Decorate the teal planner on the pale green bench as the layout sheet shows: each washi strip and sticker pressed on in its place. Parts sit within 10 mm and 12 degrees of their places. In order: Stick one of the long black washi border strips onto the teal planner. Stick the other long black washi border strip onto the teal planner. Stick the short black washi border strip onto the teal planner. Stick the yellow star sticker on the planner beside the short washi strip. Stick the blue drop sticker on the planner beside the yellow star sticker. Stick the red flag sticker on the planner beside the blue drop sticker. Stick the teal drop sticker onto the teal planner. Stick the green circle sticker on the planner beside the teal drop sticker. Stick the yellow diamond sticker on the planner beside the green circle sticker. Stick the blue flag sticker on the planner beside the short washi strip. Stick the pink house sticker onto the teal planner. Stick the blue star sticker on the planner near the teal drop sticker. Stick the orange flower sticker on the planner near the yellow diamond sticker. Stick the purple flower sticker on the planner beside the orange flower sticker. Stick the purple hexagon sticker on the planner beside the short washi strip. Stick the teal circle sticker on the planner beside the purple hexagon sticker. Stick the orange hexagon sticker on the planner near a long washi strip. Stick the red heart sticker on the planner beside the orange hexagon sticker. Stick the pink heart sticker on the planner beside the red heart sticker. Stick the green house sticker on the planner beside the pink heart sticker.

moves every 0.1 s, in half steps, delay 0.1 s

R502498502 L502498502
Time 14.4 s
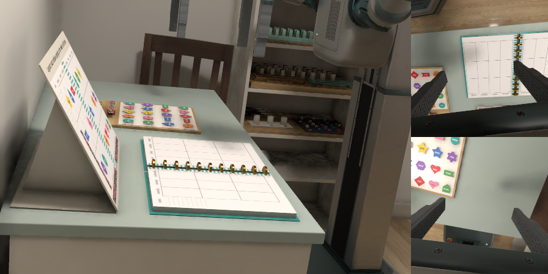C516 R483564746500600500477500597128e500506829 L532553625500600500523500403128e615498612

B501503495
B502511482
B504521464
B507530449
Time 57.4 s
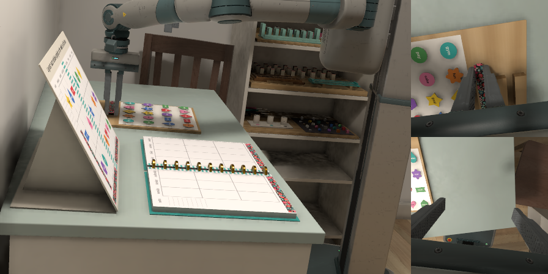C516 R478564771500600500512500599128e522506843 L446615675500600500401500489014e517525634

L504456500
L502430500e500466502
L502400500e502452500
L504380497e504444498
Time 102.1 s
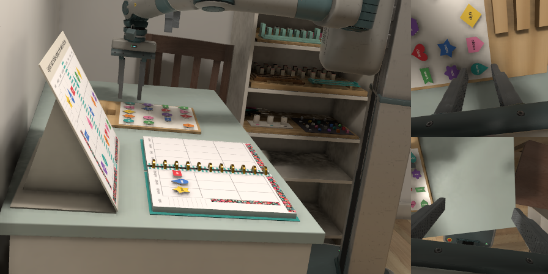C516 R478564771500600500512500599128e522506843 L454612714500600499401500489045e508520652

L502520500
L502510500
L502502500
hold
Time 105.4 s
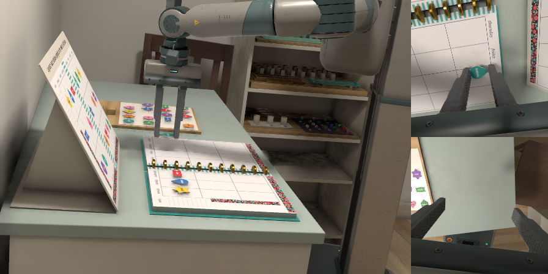C516 R478563771500600500512500599128e522506843 L488606606500600501401500487035e570522591

L531532413498498500500
L521542446
L509536477
L505524493
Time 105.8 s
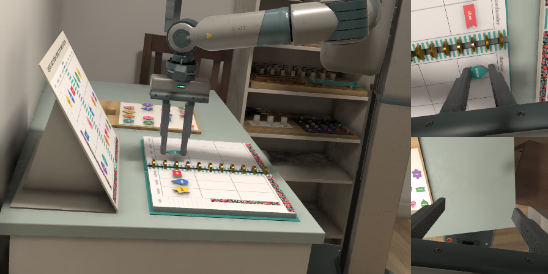C516 R478564771500600500512500599128e522506843 L493612592500600500401500486035e576524589

hold
hold
hold
hold
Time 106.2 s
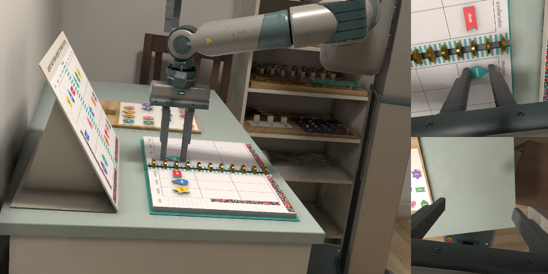C516 R478564771500600500512500599128e522506843 L493615591500600500401500486035e576525589

hold
L502498502500500500510
L502498502500500500508
hold
L502496502
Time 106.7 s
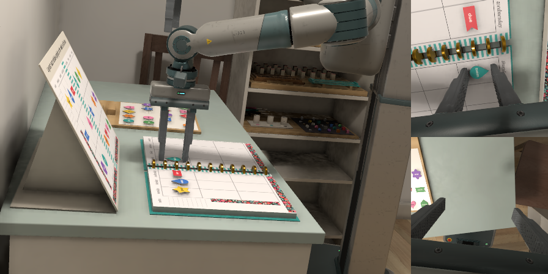C516 R478564771500600500512500599128e522506843 L493615591500600500401500486043e576525589

L502492502
L502484502
L502480502
L502480502
L502486502500500500464
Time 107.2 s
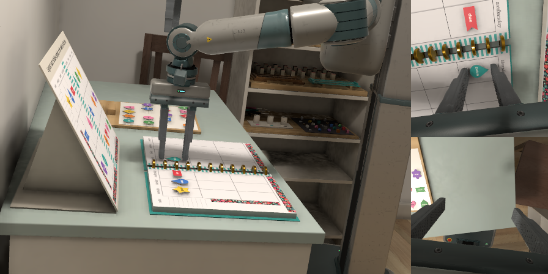C516 R478564771500600500512500599128e522506843 L493613592500600500401500486043e576525588

hold
hold
L504500500
L504508500
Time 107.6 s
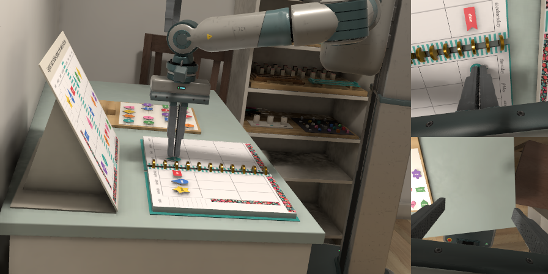C516 R478564771500600500512500599128e522506843 L493612592500600500401500486003e576525588

L504516500
L502516502
L502510502
hold
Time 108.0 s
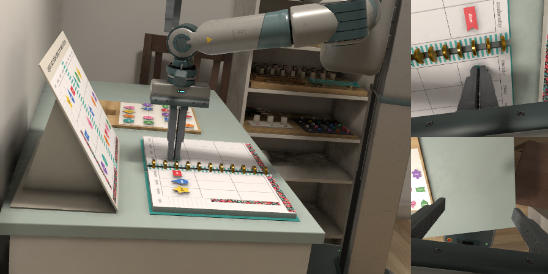C516 R478564771500600500512500599128e522506843 L493614591500600500401500486003e576525589

hold
L499486508
L498466520
L487454555
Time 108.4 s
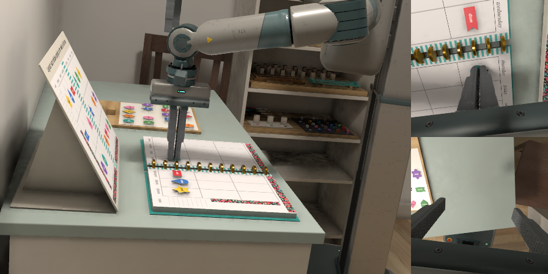C516 R478564771500600500512500599128e522506843 L493614591500600500401500486003e576525589

L479454592500502500535
L469470621e447484520
L466484631e437484525
L466494633500502500500e428484530
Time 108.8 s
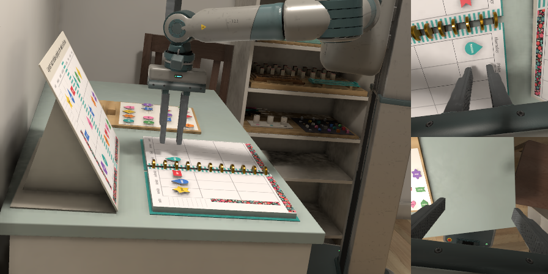C516 R478563771500600500512500599128e522506843 L490607604500600500401500487039e572523590

L466498633e423482535
L466498635
L466496635
L468498635502502500500
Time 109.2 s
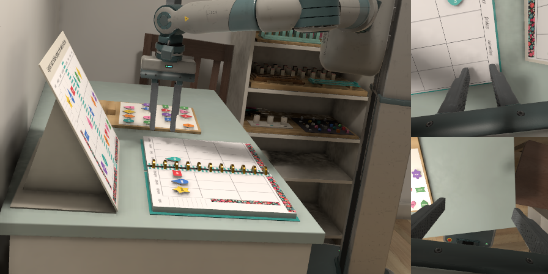C516 R478564771500600500512500599128e522506843 L483607627500600499401500488038e560520595

L468498635
L466500635e410492562
L468504631e411488568
L473514610500502500500e424496561
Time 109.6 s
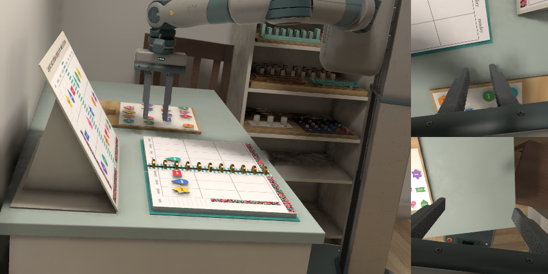C516 R478564771500600500512500599128e522506843 L477607650500600500401500488038e546519604

L482526582
L490520547
L497512522
L499500506502500502500
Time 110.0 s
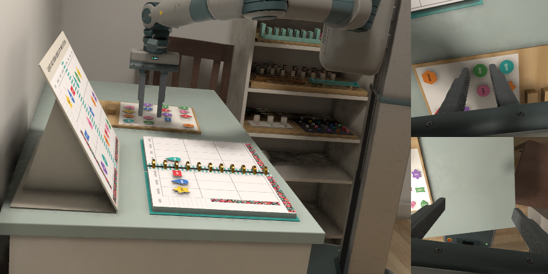C516 R478564771500600500512500599128e522506843 L473611666501600499401501489038e535519613

hold
hold
L502510502
L504522500
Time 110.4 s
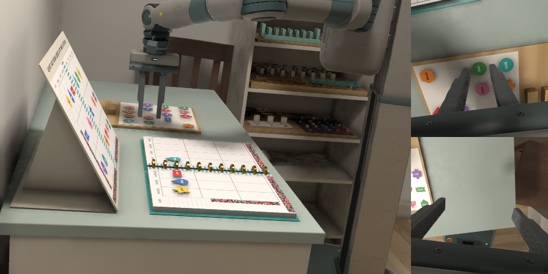C516 R478564771500600500512500599128e522506843 L473611666500600500401500489038e535519613

L504528500
L502520500
L502510502
L502502502
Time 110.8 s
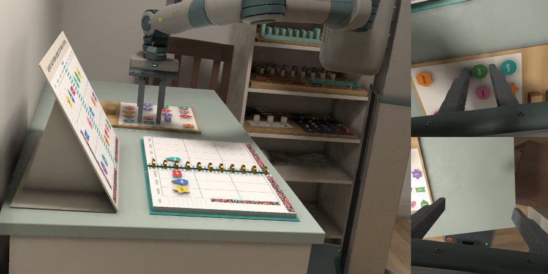C516 R478564771500600500512500599128e522506843 L473615666500600500401500489038e534521613

hold
L502498500500500500486
hold
hold
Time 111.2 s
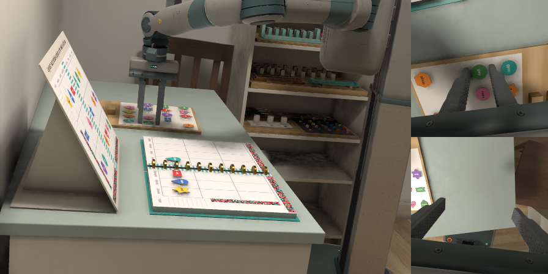C516 R478564771500600500512500599128e522506843 L473616666500600500401500489029e534521613

hold
L502494500
L502478498
L505460493
L514448465
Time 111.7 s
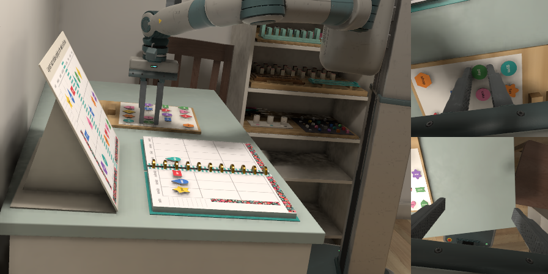C516 R478564771500600500512500599128e522506843 L473615666500600500401500489029e534521613

L524448432e547478461
L534462403500498500500
L538478388
L540490382
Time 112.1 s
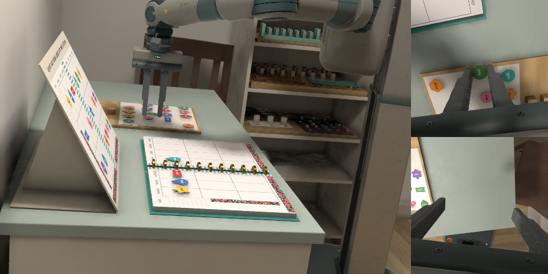C516 R478564771500600500512500599128e522506843 L476607657500600500401500489029e542518607

L539496380498498500500
L538498382
L540498382498498500500
L540498382e569508466
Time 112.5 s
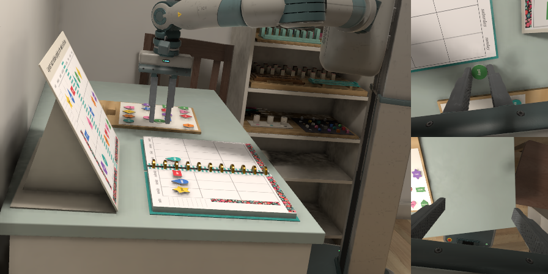C516 R478564771500600500512500599128e522506843 L482606636500600500401500488029e556520597

L541498380
L538506382500498500500
L537518392
L528532421498498500500
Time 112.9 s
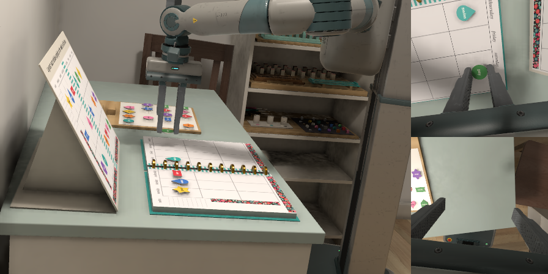C516 R478564771500600500512500599128e522506843 L489607615500600501401500487029e569522591

L518540454
L508536481
L505524495
L502510500
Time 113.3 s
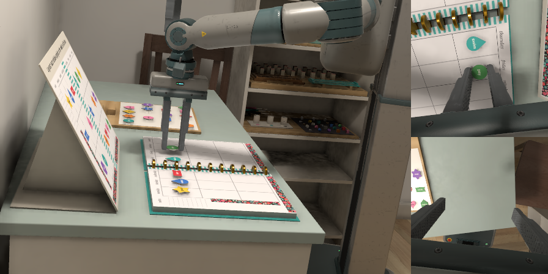C516 R478564771500600500512500599128e522506843 L492613604500600500401500486029e574524589

hold
hold
hold
L502496502500500500510
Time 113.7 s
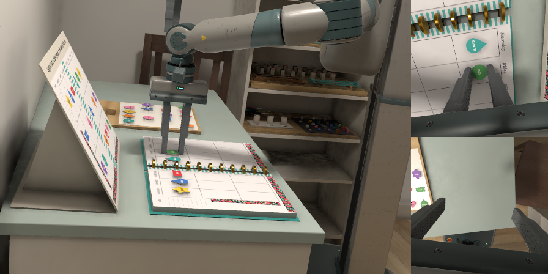C516 R478564771500600500512500599128e522506843 L492615604500600500401500487029e573525589

L502496502500500500508
hold
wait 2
L502490502
L502482502
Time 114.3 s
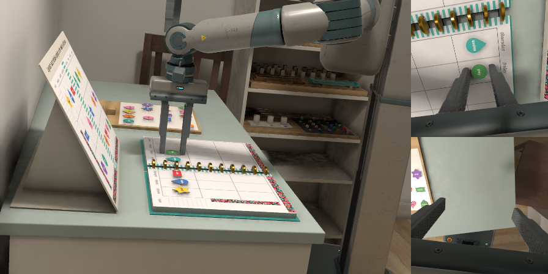C516 R478564771500600500512500599128e522506843 L492615604500600500401500487037e573525589

L502480502
L502484500
L502490500
hold
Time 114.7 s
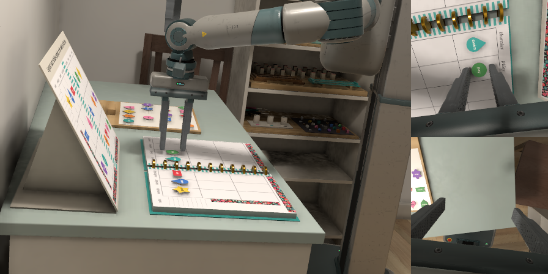C516 R478564771500600500512500599128e522506843 L492612604500600500401500487037e574524589

hold
L504496502500500500470
hold
L502494502
hold
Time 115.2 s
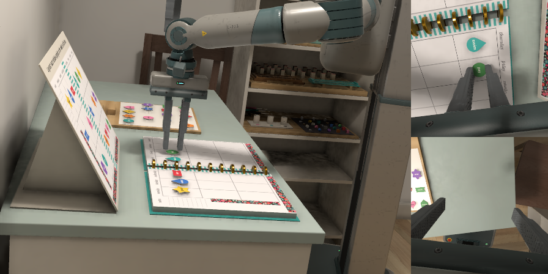C516 R478564771500600500512500599128e522506843 L492612604500600500401500487007e574524589

L502496502
L502500502
L504506502
L502514500
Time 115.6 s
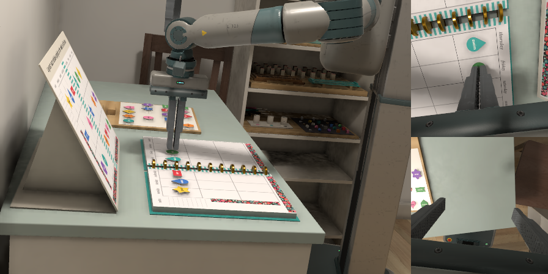C516 R478564771500600500512500599128e522506843 L492612604500600500401500487003e574524589

L502518500
L502514500
hold
hold
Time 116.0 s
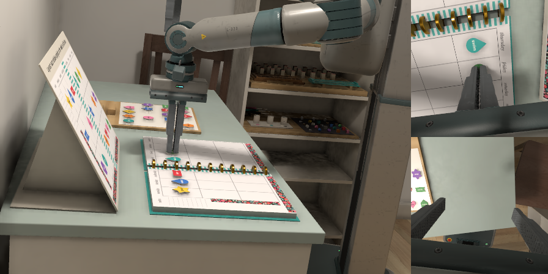C516 R478563771500600500512500599128e522506843 L492614604500600500401500487003e573525589

hold
L501486506
L496470516
L485456544
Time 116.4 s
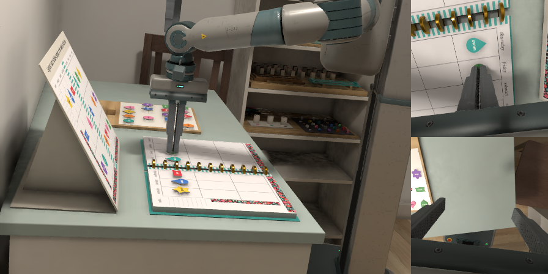C516 R478564771500600500512500599128e522506843 L492613604500600500401500487003e573525589

L473454577e455480519
L461468604e434478526
L454482615500502500540e417478536
L454494617500502500540
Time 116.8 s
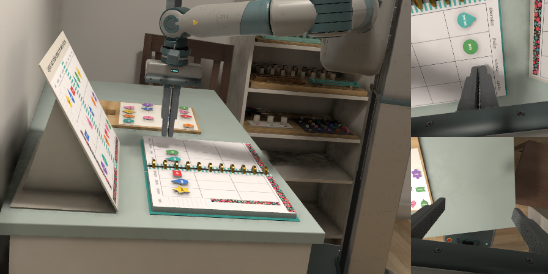C516 R478563771500600500512500599128e522506843 L487607617500600500401500487003e568522591

L453498619500502500538
L453498619
L453496619
L453496619e412488560
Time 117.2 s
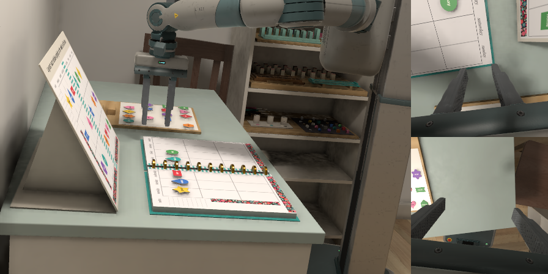C516 R478564771500600500512500599128e522506843 L478607637500600499401500488046e554520599

L455498619e411488566
L453498619502502500500e413492570
L453498619e414492576
L453498619
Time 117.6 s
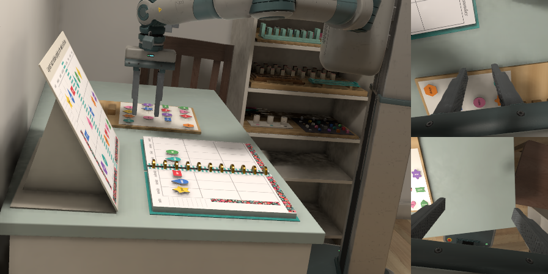C516 R478564771500600500512500599128e522506843 L470607657501600500401500488046e539518609

L453496619500502502500
L453498619
L456504616
L464516594
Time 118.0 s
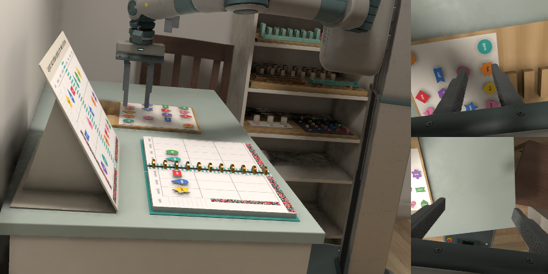C516 R478564771500600500512500599128e522506843 L461607678500600500401500489046e526517623

L475526570
L487522539
hold
hold
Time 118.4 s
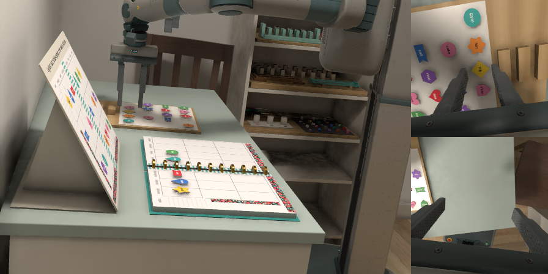C516 R478564771500600500512500599128e522506843 L457611689500600500401500489046e518520634

hold
hold
L502510502e495506507
L502522500e490510513
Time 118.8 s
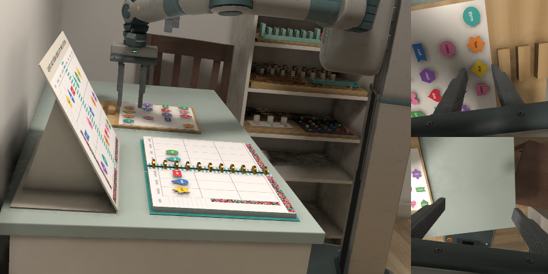C516 R478564771500600500512500599128e522506843 L457611689500600500401500489046e517520634

L502526500
L502520500
hold
hold
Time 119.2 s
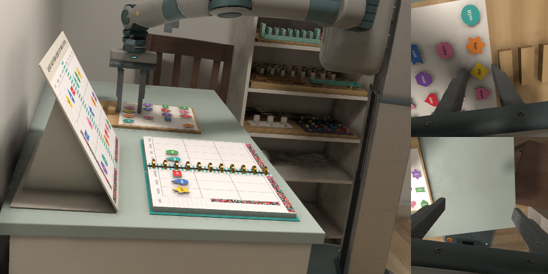C516 R478564771500600500512500599128e522506843 L456615689500600500401500489046e517521635

hold
L502498500500500500486
hold
hold
hold
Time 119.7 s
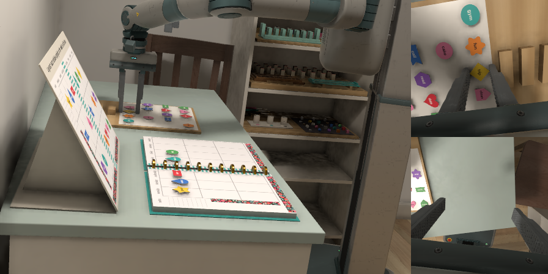C516 R478564771500600500512500599128e522506843 L456616689500600500401500489037e517521635

L502496500
L504478498
L507458491
L521446462
L537448430
L550464401e560482423
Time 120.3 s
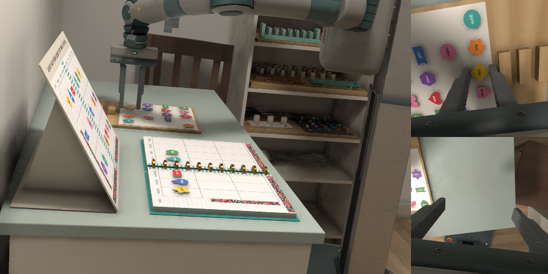C516 R478564771500600500512500599128e522506843 L457611687500600500401500489037e519519632

L554478388500498500500
L556492384
L557496382
L559498382
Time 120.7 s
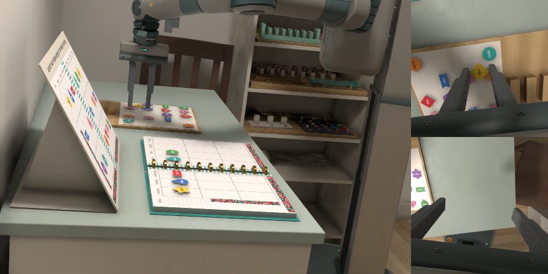C516 R478564771500600500512500599128e522506843 L466606669499600500401499488037e531517617

L559498382500498498500e581508431
L559498382e582506437
L557498382e581506443
L557498382
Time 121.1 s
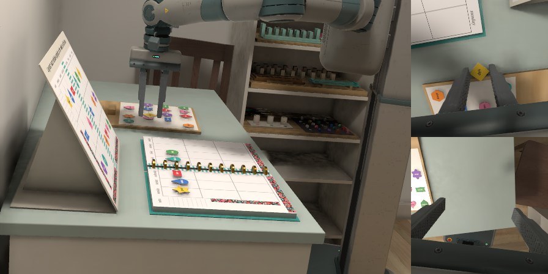C516 R478563771500600500512500599128e522506843 L475606648500600501401500488037e546518604

L557498382498498500500
L556506384
L553516392
L542532418
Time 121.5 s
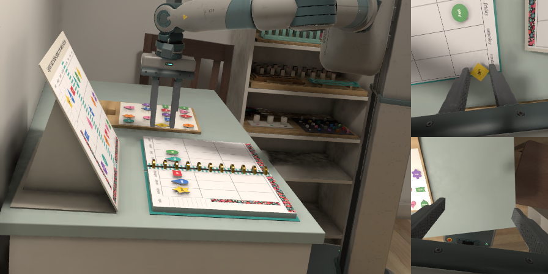C516 R478564771500600500512500599128e522506843 L485607627500600501401500487037e562521594

L526540451
L513538479
L505524495
L502510500
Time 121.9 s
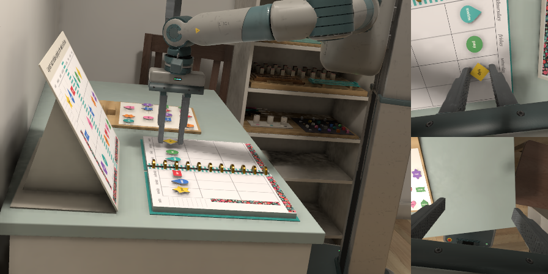C516 R478564771500600500512500599128e522506843 L490613616500600500401500487037e569524591

hold
L502498502
hold
hold
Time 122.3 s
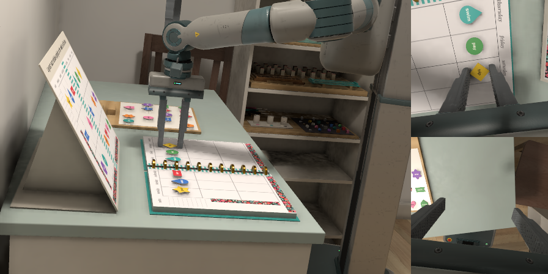C516 R478564771500600500512500599128e522506843 L490615616500600500401500487037e569524591

L502498502500498500510
L502498502500498500508
hold
hold
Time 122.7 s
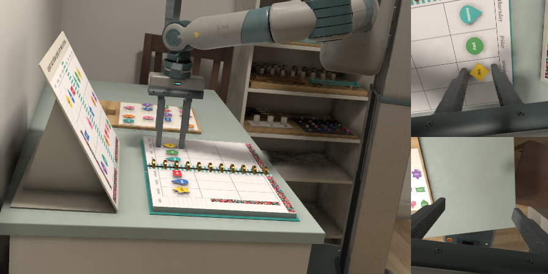C516 R478564771500600500512500599128e522506843 L490615616500600500401500486045e569524591

L502492502
L502484502
L502480502
L504480500
hold
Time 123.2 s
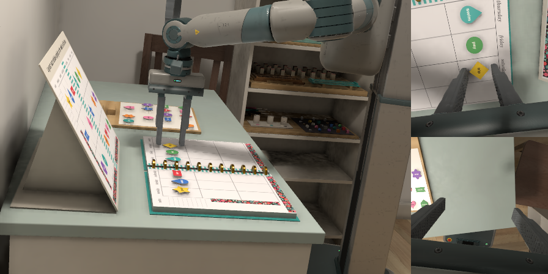C516 R478564771500600500512500599128e522506843 L490613616500600500401500486045e569524591

L502492502
L502496502
L502496502500500500462
hold
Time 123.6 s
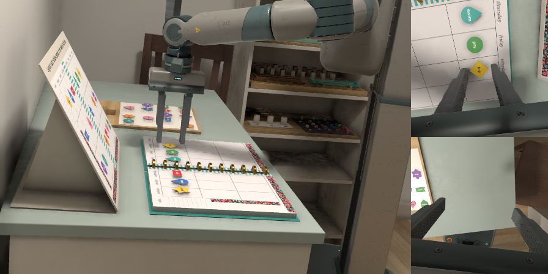C516 R478564771500600500512500599128e522506843 L490612616500600500401500486045e569524591

hold
L502496502
hold
L502500502
L502504500
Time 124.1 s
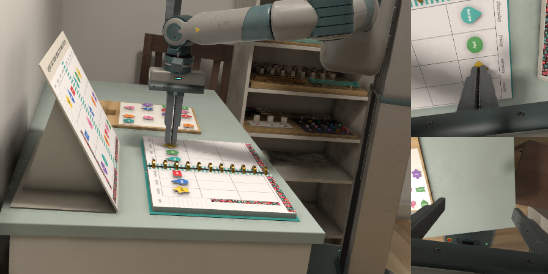C516 R478564771500600500512500599128e522506843 L490612616500600500401500486003e569524591

L502512500
L502518500
L502514502
hold
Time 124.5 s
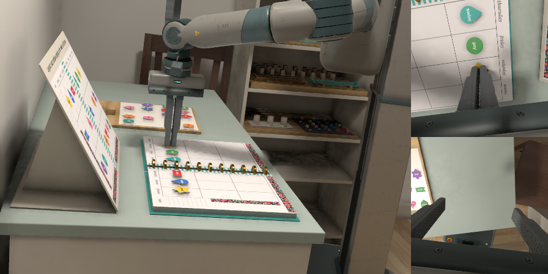C516 R478564771500600500512500599128e522506843 L490614616500600500401500486003e569524591

hold
hold
L503486508500502500500
L502466520e496488503
L497454554e483482508
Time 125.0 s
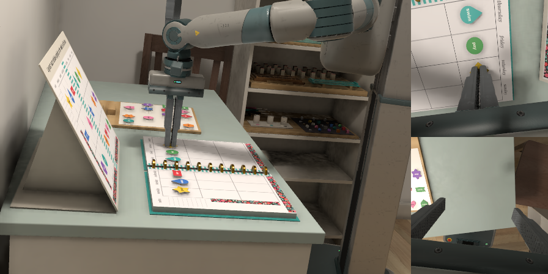C516 R478564771500600500512500599128e522506843 L490614616500600500401500486003e569524591

L495456590500502500523e464478516
L494472620500502500500
L492484632
L492494636500502500500
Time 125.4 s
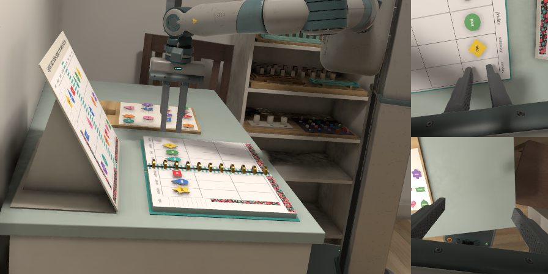C516 R478563771500600500512500599128e522506843 L489607629500600500401500487026e564521593

L492498636
L492498636e415484552
L493498638502502500500
L494498636
